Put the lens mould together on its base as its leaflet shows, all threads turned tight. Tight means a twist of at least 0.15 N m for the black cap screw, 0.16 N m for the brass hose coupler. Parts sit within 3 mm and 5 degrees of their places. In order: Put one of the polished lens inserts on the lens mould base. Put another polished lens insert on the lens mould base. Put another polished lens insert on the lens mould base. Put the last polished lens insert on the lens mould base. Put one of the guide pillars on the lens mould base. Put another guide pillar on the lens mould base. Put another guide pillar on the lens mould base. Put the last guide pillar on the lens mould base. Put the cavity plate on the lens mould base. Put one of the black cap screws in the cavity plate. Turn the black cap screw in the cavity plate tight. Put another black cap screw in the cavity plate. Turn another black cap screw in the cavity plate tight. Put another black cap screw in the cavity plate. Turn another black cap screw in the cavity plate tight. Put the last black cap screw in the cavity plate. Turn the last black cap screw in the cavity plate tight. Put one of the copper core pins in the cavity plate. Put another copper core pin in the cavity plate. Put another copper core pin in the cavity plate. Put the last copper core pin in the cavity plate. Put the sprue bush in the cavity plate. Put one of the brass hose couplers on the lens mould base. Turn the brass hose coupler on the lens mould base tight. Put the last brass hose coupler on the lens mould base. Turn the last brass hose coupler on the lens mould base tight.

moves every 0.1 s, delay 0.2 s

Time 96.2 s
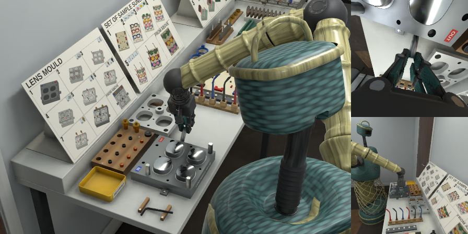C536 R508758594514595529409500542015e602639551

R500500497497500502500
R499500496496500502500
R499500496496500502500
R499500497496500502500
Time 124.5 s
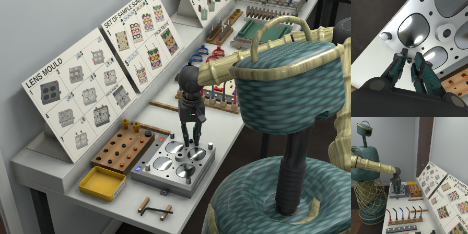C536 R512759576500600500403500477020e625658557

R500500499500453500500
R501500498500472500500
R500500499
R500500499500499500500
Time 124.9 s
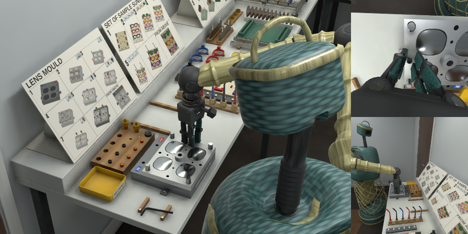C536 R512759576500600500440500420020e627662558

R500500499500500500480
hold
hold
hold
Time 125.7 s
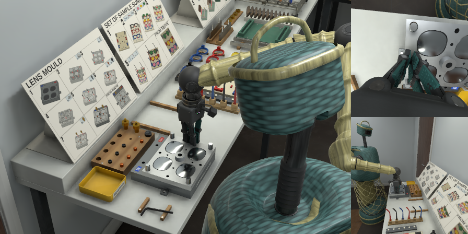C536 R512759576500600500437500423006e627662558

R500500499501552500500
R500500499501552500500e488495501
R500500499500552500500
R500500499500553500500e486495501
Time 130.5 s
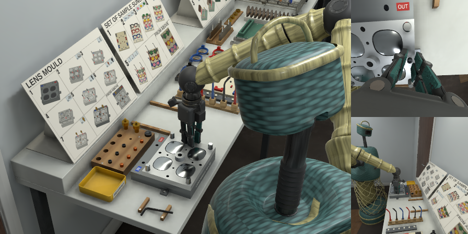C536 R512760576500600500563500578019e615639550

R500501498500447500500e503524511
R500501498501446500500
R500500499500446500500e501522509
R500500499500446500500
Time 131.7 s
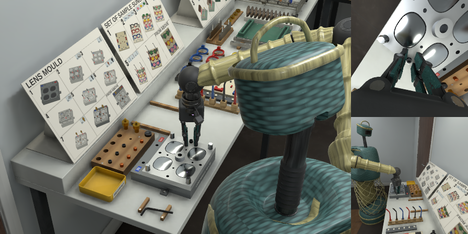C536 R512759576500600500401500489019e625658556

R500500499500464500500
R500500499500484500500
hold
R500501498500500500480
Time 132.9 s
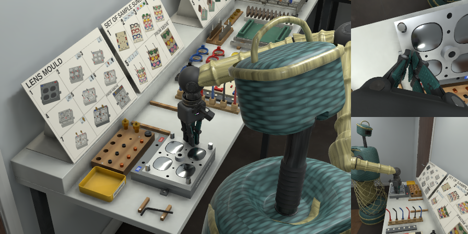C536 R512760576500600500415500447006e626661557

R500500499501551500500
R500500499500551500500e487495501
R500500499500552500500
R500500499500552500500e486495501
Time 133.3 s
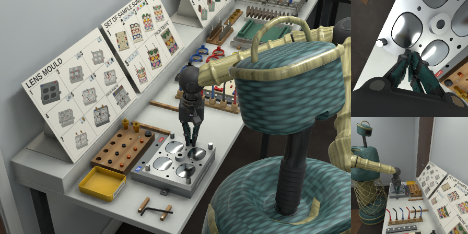C536 R512760576500600500402500520006e625657556

R500500499500552500500
R500499499500551500500e485494500
R500499499500551500500e485495500
R500499499500553500500e484494500
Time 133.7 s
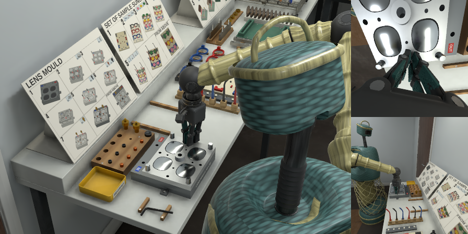C536 R512760576500600500444500583006e623652555

R500499499500554500500
R500499499500554500500e481490499
R500499499500554499500e481491499
R500499499500554500500e480491498
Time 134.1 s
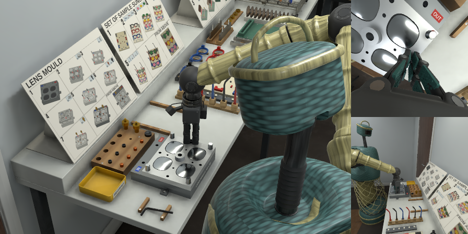C536 R512760576499600500519500598006e619646553

R500499499501554500500e479489497
R500499499501554499500
R500499499500554500500e476488496
R500499499500554500500e476489495
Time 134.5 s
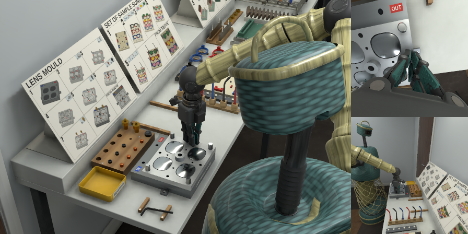C536 R512760576500600500584500554006e615639550

R500499499500554500500e474488494
R500499499500554500500e472488494
R500499499500554499500
R500499499500554499500e468487492
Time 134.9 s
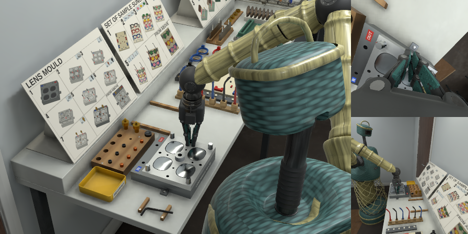C536 R512760576499600500597501476006e607630545

R500499499501554500500
R500499499501554500500e465488489
R500499499500547499500
R500499499500527499500
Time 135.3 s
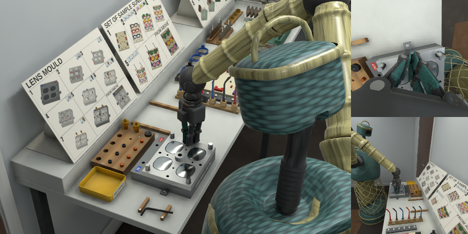C536 R512760576499600500550500413006e596620539

R500499499501509500500
hold
hold
hold
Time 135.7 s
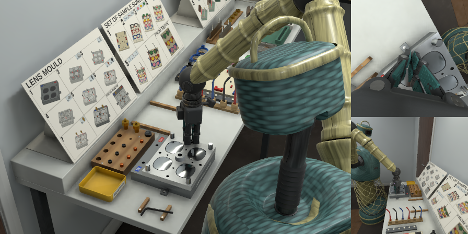C536 R512760576500600500517500401006e589615534

R500499499500500500513
hold
hold
R500500499
R500500499500499500500e498513510
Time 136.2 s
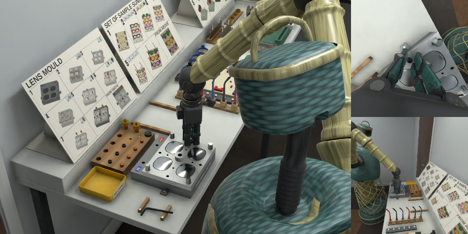C536 R512760576500600500517500401019e589615534

R500500499500484500500e507518516
R501501499500462500500e517525522
R502501499501449500500e522530525
R501501499501447500500
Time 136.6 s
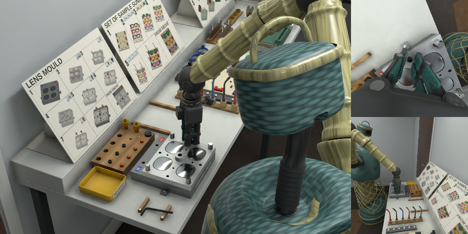C536 R512759576500600500534500406019e591616535

R500500499500447500500e520533524
R500500499500446500500e519535524
R501501499500446500500e517534521
R501501499500446500500e513532519
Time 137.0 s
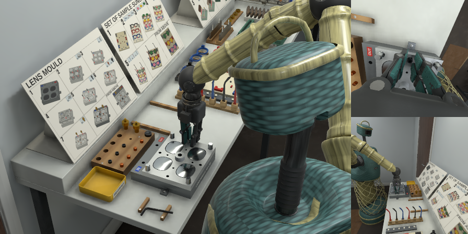C536 R512759576500600500591500459019e602625542

R500501498500447500500e510530517
R499500498500447500500e508529516
R500500498500446500500
R501500499500446500500e505527513
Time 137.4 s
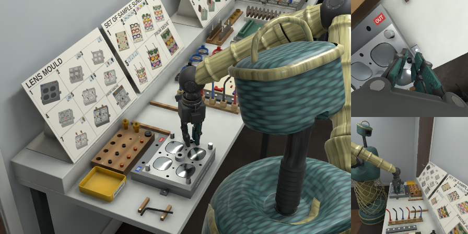C536 R512760576500600500593500537019e612635548

R501500499501446500500
R500501499500446500500e503525512
R500500499500447500500e502525512
R500501499500447500500
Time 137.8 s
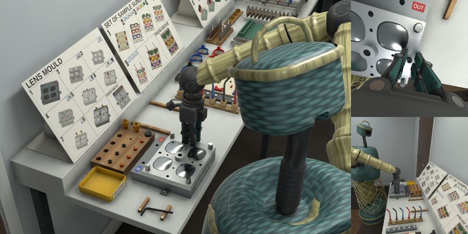C536 R512759576500600500537500593019e617643551

R500501499500446500500e500521509
R500500498500446500500e500522509
R500500498500447500500e499522509
R500500499500448500500
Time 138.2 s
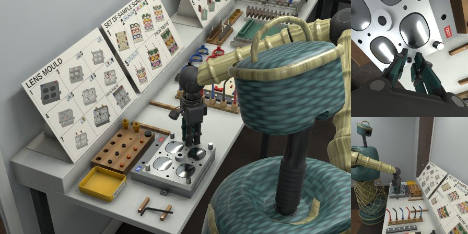C536 R512759576500600500459500591019e621650554

R500501499500449500500e497517507
R500500498500449500500
R501501499500449500500e497517507
R500500499500448501500
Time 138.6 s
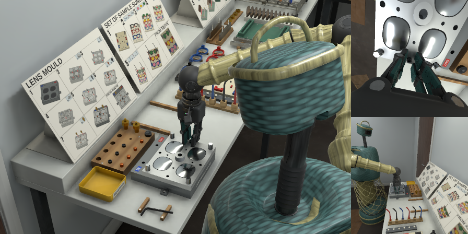C536 R512759576500600500407500537019e624655556

R500501499500449500500e498516506
R500500499501449500500
R500500499500457500500e496513505
R500500498500476500500
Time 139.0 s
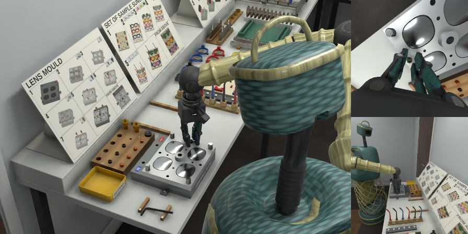C536 R512759576500600500408500462019e626660557

hold
R500500499
R500499499500500500480
hold
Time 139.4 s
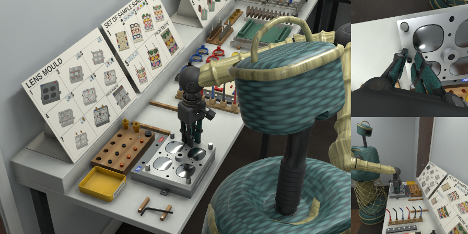C536 R512759576500600500424500435019e627662558

hold
hold
R500501499
hold
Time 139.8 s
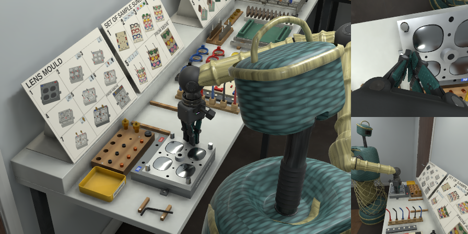C536 R512759576500600500424500435004e627662557

R500501499500508500500
R500501499500528500500e490502503
R500501499500544500500
R500501499500550500500e487498502
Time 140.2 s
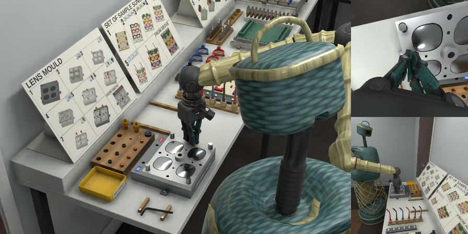C536 R512759576500600500418500443003e627661557

R500501499500551500500
R500501499500551500500e487496501
R500501499500551500500
R500501499500551500500e486495501
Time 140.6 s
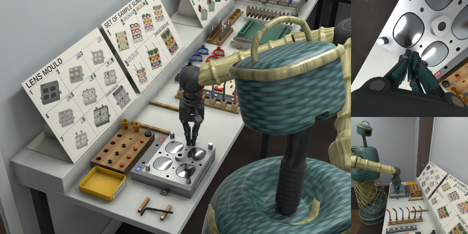C536 R512759576500600500401500514003e626658557

R500501499500551499500e485497502
R500501499500552499500
R500501499500553500500e484492500
R500501499501554500500e484493500
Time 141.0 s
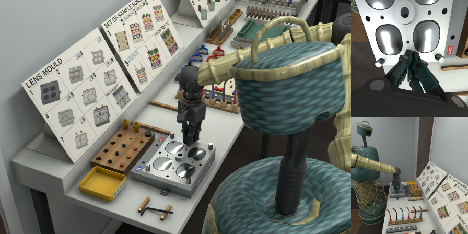C536 R512759576500600500438500579003e624654555

R500501499501554500500
R500501499500554500500e482491499
R500501499500553500500
R500501499500553500500e481490498
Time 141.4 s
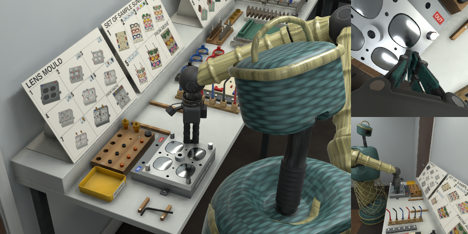C536 R512759576500600500514500599003e620647553

R500501499500554500500e480493499
R500501499500554500500
R500501499500554500500e477489497
R500501499500554500500
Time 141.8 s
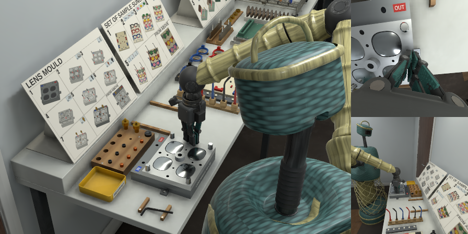C536 R512759576500600500581500559003e616640550

R500501499500553500500e474489496
R500501499500553499500e474490495
R500501499500554500500
R500501499500554500500e469488493
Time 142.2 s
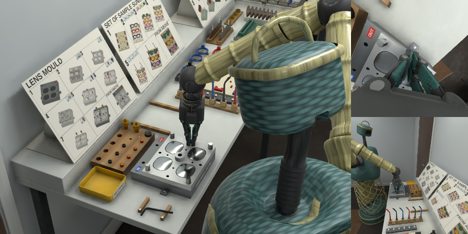C536 R512759576499600500599501483003e609631546

R500501499500553500500
R500501499500553500500e466489491
R500501499500551499500e466491491
R500500499500534499500
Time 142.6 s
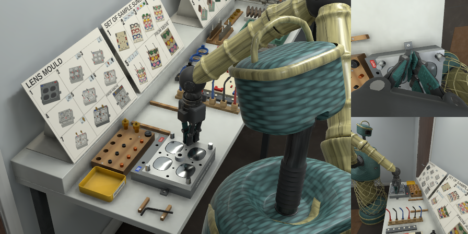C536 R512760576499600500556500417003e599622540

hold
R500500499501502500500
hold
hold
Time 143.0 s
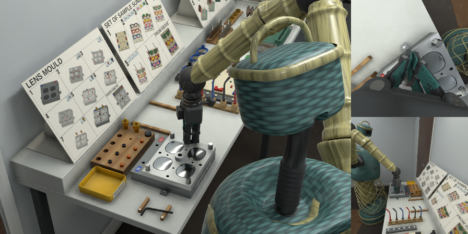C536 R512760576500600500519500402003e591616535

R500500499500500500514
hold
hold
hold
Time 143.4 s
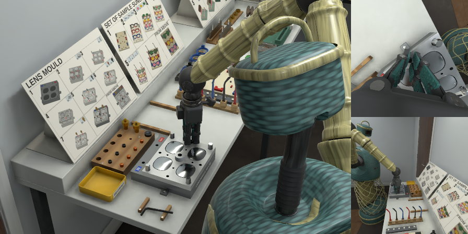C536 R512759576500600500519500402018e591616535

R500500499500497500500
R500500499500479500500e507519517
R500501499500459500500e519528523
R501501500500449500500e522532525
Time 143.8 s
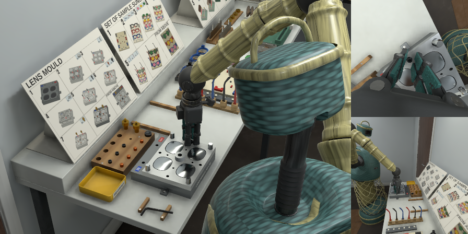C536 R512759576500600500524500403020e591616535

R501501499500447500500e521533524
R500500499501446500500e519532522
R500501498501446500500
R501500499500446500500e514531519
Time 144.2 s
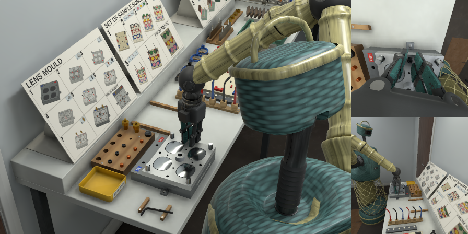C536 R512759576500600500584500446020e602624542

R501501499500447500500
R501501499500447500500e510531517
R500501498500446499500
R500500499500446500500e506528514
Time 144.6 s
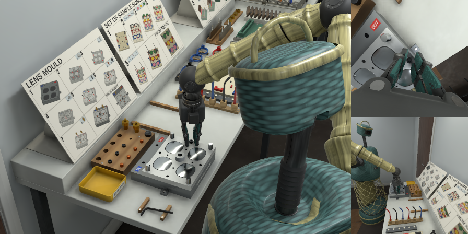C536 R512760576500600500597500523020e611633547

R500500499500446500500e505529514
R500501499500446500500
R500501499500447500500e501523511
R500500498500447500500
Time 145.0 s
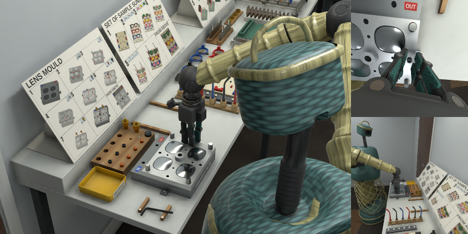C536 R512759576500600500550500586020e617643552

R500500498500446500500e501522509
R500501499500447500500
R500501499500448500500e499521509
R500500499500449500500
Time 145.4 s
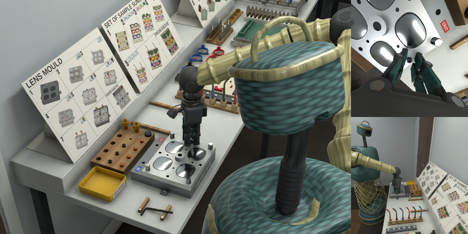C536 R512759576500600500473500596020e621649554

R501501498500449500500e498519508
R500500498500449500500
R500501499500449500500e497518507
R500501499500449500500
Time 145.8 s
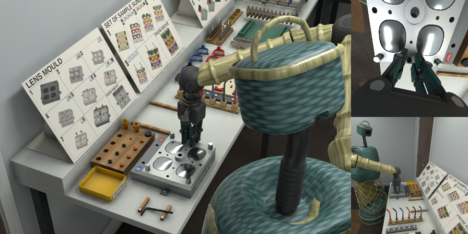C536 R512759576500600500414500551020e624655556

R501501499500449500500e497517506
R500499499500448500500
R500500499500448500500e496515506
R500500499500458500500
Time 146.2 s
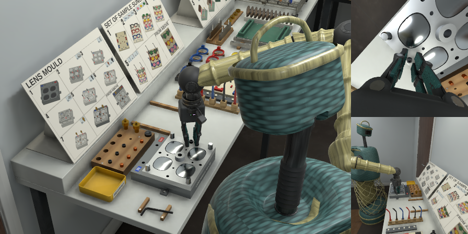C536 R512760576500600500403500477020e626660557

R500501498500479500500
hold
R500500499
R500500499500500500480
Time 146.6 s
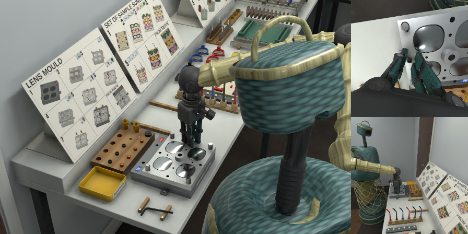C536 R512760576500600500425500434020e627662558

hold
hold
hold
R500501499
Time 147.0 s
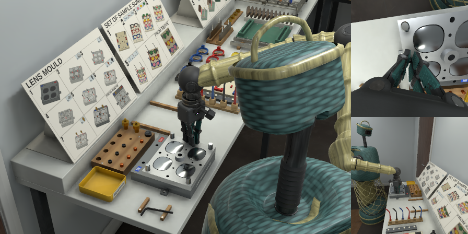C536 R512759576500600500425500434005e627662558

hold
R500501499500510500500
R500501499500531500500e492501502
R500501499501547500500
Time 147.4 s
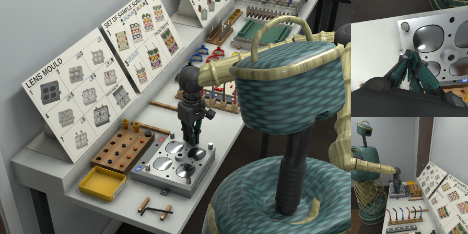C536 R512759576500600500424500435003e627662558

R500501499501552500500e489496501
R500501499500552500500
R500501499500553500500e487497502
R500501499500553500500
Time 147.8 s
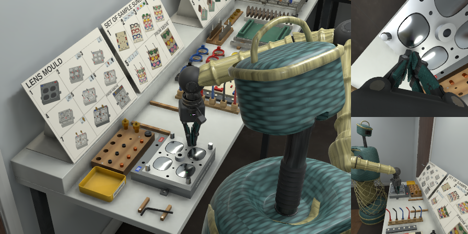C536 R512759576500600500400500498003e626659557

R500501499500553500500e486495501
R500501499500553500500
R500501499500553500500e485496501
R500501499500553500500
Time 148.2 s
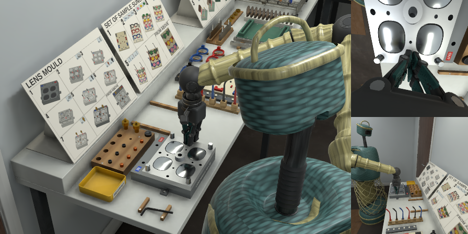C536 R512759576500600500428500570003e624655556

R500501499500552500500e484494500
R500501499500552499500
R500501499500553499500e482493500
R500501499500553500500
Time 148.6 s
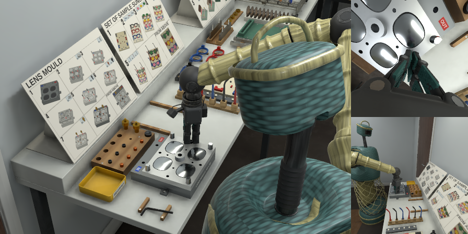C536 R512760576499600500498500600003e621649554

R500501499500553500500e481492499
R500501499500553500500e480490498
R500501499500554500500e479490498
R500501499500554499500e477489497
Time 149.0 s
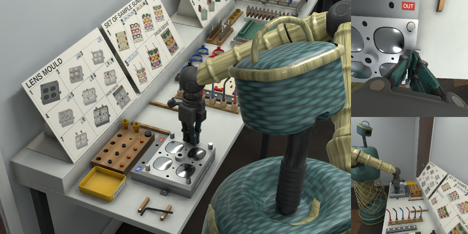C536 R512760576500600500570500571003e617642551

R500501499500555499500e476489496
R500501499500555500500
R500501499500555500500e473487495
R500501499500556499500e471488494
